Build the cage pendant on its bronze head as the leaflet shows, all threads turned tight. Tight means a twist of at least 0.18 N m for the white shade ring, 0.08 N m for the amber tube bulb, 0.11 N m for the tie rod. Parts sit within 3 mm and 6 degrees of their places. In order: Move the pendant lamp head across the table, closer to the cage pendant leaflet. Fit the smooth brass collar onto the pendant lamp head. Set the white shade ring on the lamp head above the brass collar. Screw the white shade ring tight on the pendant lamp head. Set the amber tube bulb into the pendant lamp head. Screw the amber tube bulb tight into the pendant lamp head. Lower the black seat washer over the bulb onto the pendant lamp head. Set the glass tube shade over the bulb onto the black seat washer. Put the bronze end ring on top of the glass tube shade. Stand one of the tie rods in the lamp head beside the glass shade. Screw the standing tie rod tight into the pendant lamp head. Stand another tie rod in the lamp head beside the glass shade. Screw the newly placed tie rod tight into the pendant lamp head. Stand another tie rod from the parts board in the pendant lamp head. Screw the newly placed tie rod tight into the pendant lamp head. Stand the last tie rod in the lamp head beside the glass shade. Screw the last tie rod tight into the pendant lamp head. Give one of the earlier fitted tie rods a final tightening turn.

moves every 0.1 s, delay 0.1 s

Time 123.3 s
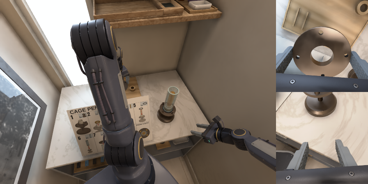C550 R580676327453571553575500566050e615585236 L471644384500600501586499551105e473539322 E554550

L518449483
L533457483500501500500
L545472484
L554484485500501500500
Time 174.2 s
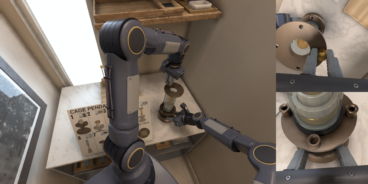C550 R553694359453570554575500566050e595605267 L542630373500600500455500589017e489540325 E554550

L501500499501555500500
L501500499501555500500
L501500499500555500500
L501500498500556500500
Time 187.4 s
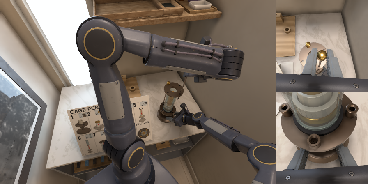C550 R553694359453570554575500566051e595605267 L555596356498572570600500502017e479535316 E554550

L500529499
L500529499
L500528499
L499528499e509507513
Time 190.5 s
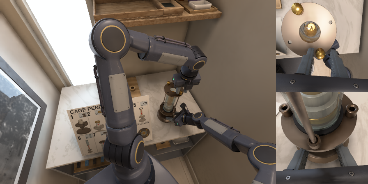C550 R553694359453570554575500566050e595605267 L555627355505600507597493521030e481543330 E554550

L499499497493449501500
L499499498496445501500e506500501
L499499499498442501500
L499500499499442500500
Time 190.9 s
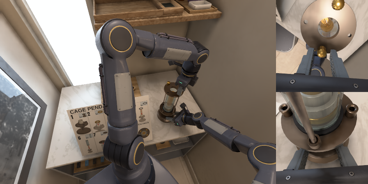C550 R553694359453570554575500566050e595605267 L555627355501600501560499580030e484543330 E554550

L500499499499443500500
L500499499499442500500
L500499500500442500500
L499499499500441500500
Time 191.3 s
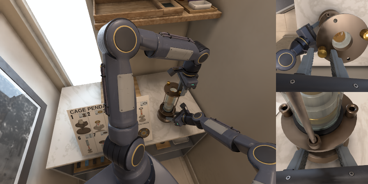C550 R553694359453570554575500566050e595605267 L555627355500600500478500597030e486542328 E554550

L499499499500441500500
L500500499500442500500e502499498
L500500499500441499500
L500500499500443499500
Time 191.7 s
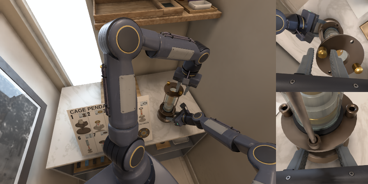C550 R553694359453570554575500566050e595605267 L555627355500600500406500534030e487540326 E554550

L500499499500444500500
L499499499500451500500
L499500499500462500500
L500500499500473500500
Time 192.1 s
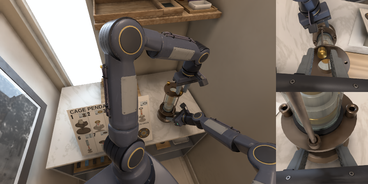C550 R553694359453570554575500566050e595605267 L554627355500600500405500468030e488539324 E554550

L500500500500478500500
L500499499500482500500
L500500499500483500500
L500500499500483500500
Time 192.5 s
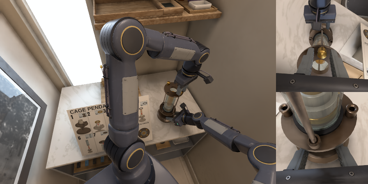C550 R553694359453570554575500566050e595605267 L555627355500600500421500439030e489539323 E554550

L500500499500483500500
L499502499500485500500
L499505499500487500500
L500505499501491500500
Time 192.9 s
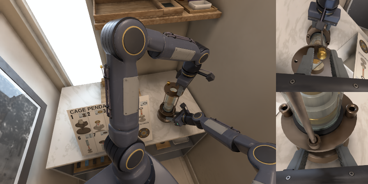C550 R553694359453570554575500566050e595605267 L554628355500600500437500422030e490538323 E554550

L500502500501496500500
hold
hold
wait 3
L499499498
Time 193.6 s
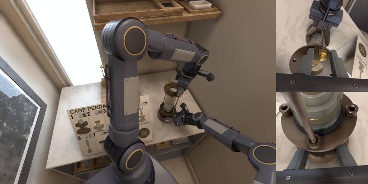C550 R553694359453570554575500566050e595605267 L555629355500600501442500418030e491539323 E554550

hold
hold
hold
L500500499499500499496
hold
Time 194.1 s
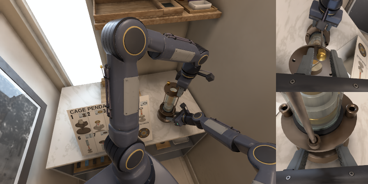C550 R553694359453570554575500566050e595605267 L554629355500600500442500419030e490538323 E554550

hold
hold
L500499500500500500497
hold
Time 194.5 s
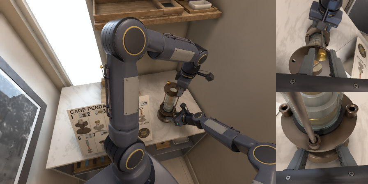C550 R553694359453570554575500566050e595605267 L554629355501600500442500418023e490538323 E554550

L499500499500500500497
hold
L500499499500500500497
L500499499
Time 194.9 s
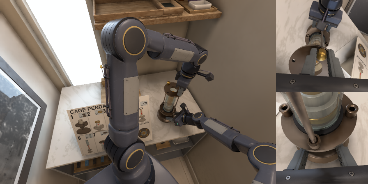C550 R553694359453570554575500566050e595605267 L554629355501600500442500418017e490538323 E554550

L500499499500500500497
hold
L500499499500500500497
L500499499501504500497
L500499499501524500497
L500499499500546500497
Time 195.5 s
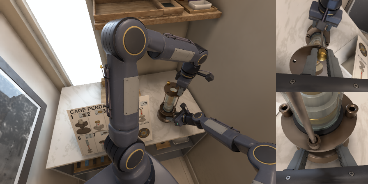C550 R553694359453570554575500566050e595605267 L554629355500600500436500423017e490539323 E554550

L500499499500555500497e495504508
L500499499500557500497
L500499499500557500497
L500499499500558500497
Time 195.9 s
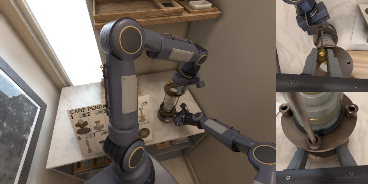C550 R553694359453570554575500566050e595605267 L554629355500600500400500506017e488540326 E554550

L500499499500558500497
L500499499500559500497
L500499499500557500497
L500499499500558499497
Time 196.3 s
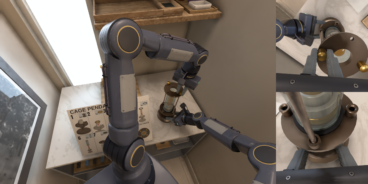C550 R553694359453570554575500566050e595605267 L554629355500600500432500573017e487541328 E554550

L500499499500559499500
L500499499501559500500e495505508
L500499499501558500500
L500499499500558500500
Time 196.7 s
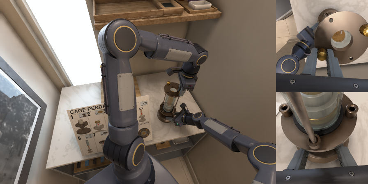C550 R553694359453570554575500566050e595605267 L554630355500600500514500599017e486543330 E554550

L500499499500558500500
L500499499500558500500
L500499499500558500500
L500499499500558499500
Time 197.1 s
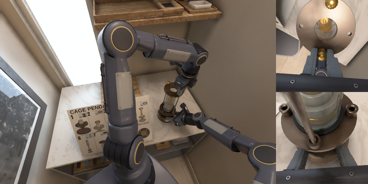C550 R553694359453570554575500566050e595605267 L554630355500600500590500543017e484545333 E554550

L500499499500557499500e494508509
L500499499500558500500
L500499499500559500500
L500499499500557499500
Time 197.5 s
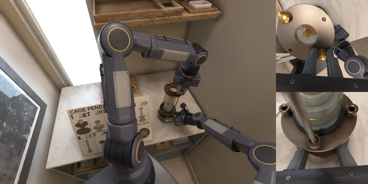C550 R553694359453570554575500566050e595605267 L554629355500600500595500469017e482547336 E554550

L500499499500558499500
L500499499501554500500
L500499499500534500500e496507508
L500499499500511500500
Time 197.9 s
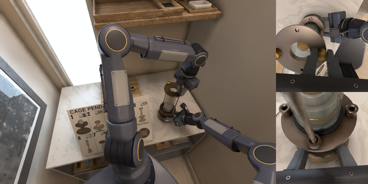C550 R553694359453570554575500566050e595605267 L554630355500600500543500410017e480551340 E554550

hold
hold
L500499499500500500510
hold
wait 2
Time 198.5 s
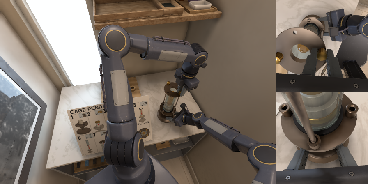C550 R553694359453570554575500566050e595605267 L555630355500600500539500408017e480552341 E554550

hold
hold
L499500499500487500500
L499500499500464500500
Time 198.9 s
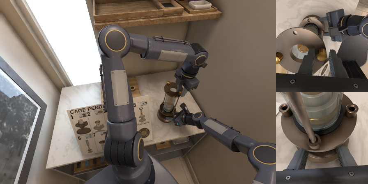C550 R553694359453570554575500566050e595605267 L555630355500600500541500409027e480552341 E554550

L500499498500447500500
L500499498500443500500
L500499499500442500500
L500500499500441500500
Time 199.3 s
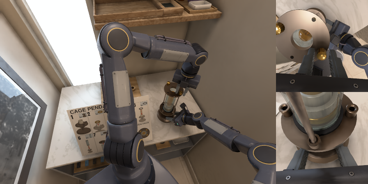C550 R553694359453570554575500566050e595605267 L554630355500600500593500464027e482548337 E554550

L500499499500442500500e503496494
L499499499500443500500
L499500500500442500500
L500499499500443500500
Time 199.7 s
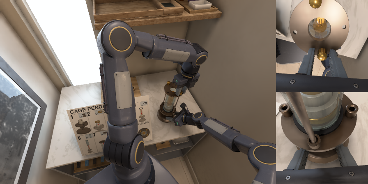C550 R553694359453570554575500566050e595605267 L554629355500600500587500549027e483545334 E554550

L500499499500443501500
L500499499500443500500
L500500499500442500500
L499500499500442500500
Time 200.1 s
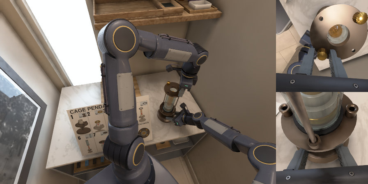C550 R553694359453570554575500566050e595605267 L554629355500600500519500598027e485543330 E554550

L499499499500443500500
L499499499500442500500
L500499499499442500500e503498498
L500499500500441500500
